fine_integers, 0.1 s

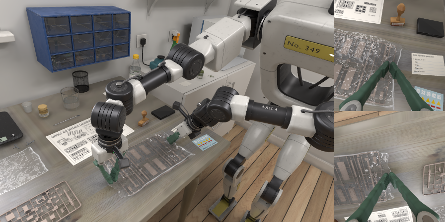R 788 -293 33, 0 0 -100, 100 -3 0, 0. L 488 -295 35, 0 -53 -85, -100 0 0, 1. Camera 1053 112 630, -65 -52 -55, -68 72 12
78813,-29323,3348,-22577,-21838,30,0,48828,-29482,3471,19049,-19029,5422,130

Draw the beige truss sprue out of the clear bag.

78814,-29322,3248,-22576,-21837,33,0,48843,-29479,3460,19050,-19027,5420,0
